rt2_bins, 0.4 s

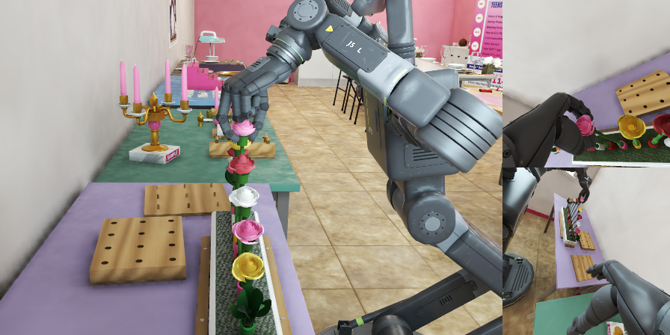R 290 -329 397, 0 0 -100, 50 86 0, 96, tips 15 -12 123, 21 106 124, 4 106 125, -13 107 122, -28 104 102. L 425 409 303, 7 2 -100, -90 -43 -7, 20, tips 15 -26 124, 24 -62 126, 6 -60 126, -10 -42 59, -21 -41 53. Base. Camera 385 1259 501, 2 -96 -29, -100 -3 3

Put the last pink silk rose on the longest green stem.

0 128 128 128 128 128 128 0 128 128 128 128 128 128 128 128 128 128 128 128 128 128 128 128 128 122 128 128 128 241 128 128 128 128 128 128 128 128 128 128 128 128 128 128 128 128 128 128
